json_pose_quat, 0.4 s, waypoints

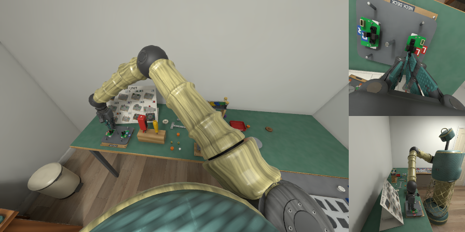R 837 152 77, 0 0 -100, 52 85 0, 8. Base. Head -24 44. Camera 125 -34 725, 66 -30 -69, -41 -91 0
{"arm": {"position": [0.837, 0.152, 0.077], "rotation": [0.000, 0.271, 0.963, -0.002], "gripper": 0.008}, "base": [0.000, 0.000, 0.000], "head": [-0.426, 0.766]}

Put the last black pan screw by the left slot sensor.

{"arm": {"position": [0.837, 0.152, 0.071], "rotation": [-0.004, 0.271, 0.963, -0.001], "gripper": 0.000}}
